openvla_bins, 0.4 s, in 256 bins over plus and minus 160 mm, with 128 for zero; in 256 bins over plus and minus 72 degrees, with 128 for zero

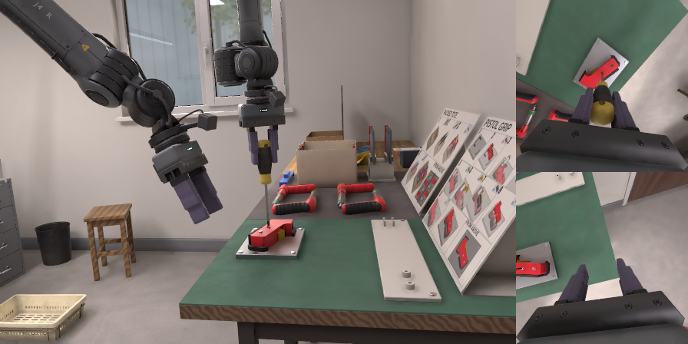R -90 66 772, 46 89 3, -28 18 -94, 52. L 14 -32 992, 7 98 19, -97 11 -20, 33. Base. Camera 350, -6 -98 -17

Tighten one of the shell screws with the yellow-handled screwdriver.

128 128 128 128 128 128 142 127 128 129 133 207 142 1 128 128 128
